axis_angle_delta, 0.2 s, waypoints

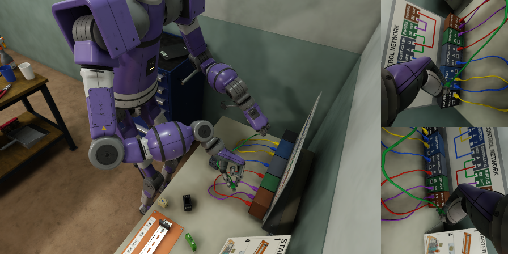R 466 -124 817, 36 -45 -82, 78 63 0, 1, tips 15 36 124, 16 58 125, 7 45 63, -10 44 55. L 470 170 818, 37 44 -82, -76 65 0, 1, tips 15 -35 124, 16 -58 126, 7 -45 62, -10 -43 56. Base. Camera 562 -591 1526, -36 62 -70, 85 52 2

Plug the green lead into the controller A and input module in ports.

right position: 1.2 1.8 -1.1; rotation: 0.04 -0.01 1.00 17.6; gripper: 0.0; thumb: 0.2 1.3 -0.5; index: 0.2 -1.3 -0.4; ring: 0.0 0.0 0.0
left position: 1.1 -4.1 -1.1; rotation: -0.04 0.00 -1.00 17.3; gripper: 0.1; thumb: 0.2 -1.5 -0.5; index: 0.3 1.4 -0.5; middle: 0.0 0.0 0.0; ring: 0.0 0.1 0.0
base: 0.0 0.0 0.0
